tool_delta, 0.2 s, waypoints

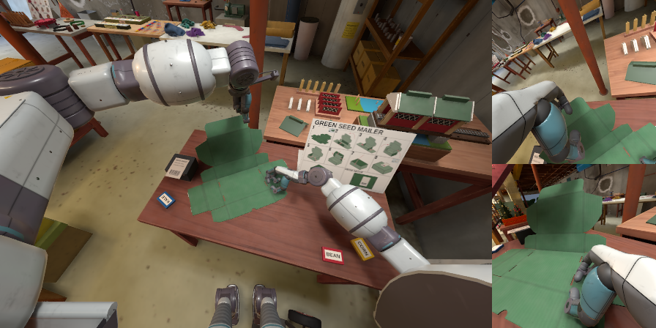R 119 744 403, -59 77 -26, -41 -1 91, 6, tips 27 39 130, 27 76 132, 9 54 84. L -14 437 556, 4 99 -15, 28 -16 -95, 23, tips 24 -28 134, 25 -89 135, 8 -55 93. Base. Head 0 54. Camera 744, 0 81 59, 100 0 0

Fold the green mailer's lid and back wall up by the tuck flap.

R502501502500500500506t498497502i499505502m500501497 L476540504502498511501t500501500i500500500m500500500 B500500500
